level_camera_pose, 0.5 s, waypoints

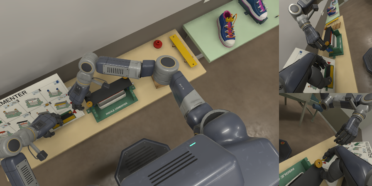R -234 907 254, 0 100 0, -60 0 -80, 36, tips 13 22 124, 24 73 126, 6 73 125, -10 41 66, -21 39 59. L -344 883 127, 0 100 0, -50 0 -87, 34, tips 15 -22 125, 21 -71 126, 4 -71 126, -12 -72 122, -27 -74 109. Base. Camera 1908, 2 95 32, 100 -2 0
R441727313500600500440500420036t500500500i500500500m500500500r500500500l500500500 L414721282500600500450500413034t500500500i500500500m500500500r500500500l500500500 B500500500

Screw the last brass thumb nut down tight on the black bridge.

R447727312500600500472500404037t501499500
